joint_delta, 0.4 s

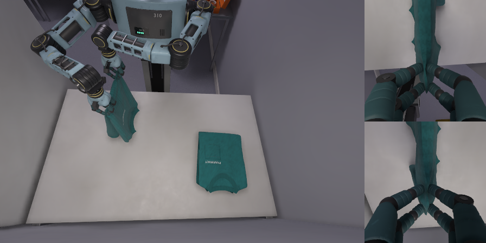R joints 69 44 -62 103 78 -105 -32, 475 -190 329, 0 0 -100, 7 100 0, 2, tips 18 -8 131, 19 11 131, -19 10 132, -19 -8 131. L joints 89 -17 -87 89 -91 93 12, 270 -173 328, 0 0 -100, -8 -100 0, 2, tips 19 8 130, 19 -10 130, -19 -7 131, -19 11 130. Torso joints 850. Base. Camera 874 83 1056, -43 9 -90, 2 100 9

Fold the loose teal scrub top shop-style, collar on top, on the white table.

R527494493492518485510498t500527482i500459468m500459467r500538469 L513501516505509512499498t500475484i500538471m500537469r500462472 T501 B500500500
